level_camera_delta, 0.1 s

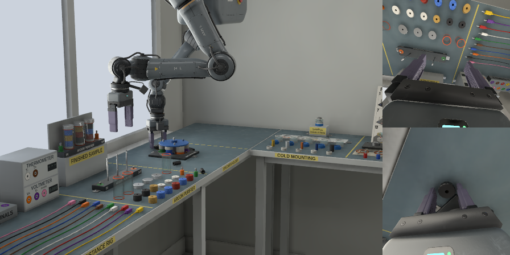R -163 641 2845, 0 100 0, 90 0 43, 50. L -251 416 2158, 0 100 0, -42 0 -91, 94. Base. Camera 662, 0 19 98, 100 1 0

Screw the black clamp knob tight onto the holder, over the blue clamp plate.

R500504501500500500500 L500500501 B500500500
